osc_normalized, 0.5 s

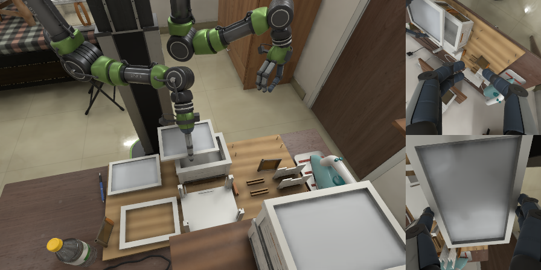R 358 159 188, -3 -1 -100, -100 1 3, 126, tips 0 -80 142, 12 82 142, -12 82 142. L 284 467 313, 41 -35 -84, -28 83 -48, 32, tips 0 25 146, 12 -24 147, -12 -24 146. Base. Camera 830 126 842, -59 11 -80, 20 98 -1

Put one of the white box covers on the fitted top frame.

[-0.099, 0.193, -0.164, 0.004, -0.011, -0.006, -1.00, 0.000, 0.000, 0.000, 0.000, 0.000, 0.000, 0.000, 0.000, 0.000, 0.000, 0.000, 0.000, 0.000, 0.000, 0.000, 0.49, 0.000, 0.000, 0.000, 0.000, 0.000, 0.000, 0.000, 0.000, 0.000, 0.000, 0.000, 0.000]
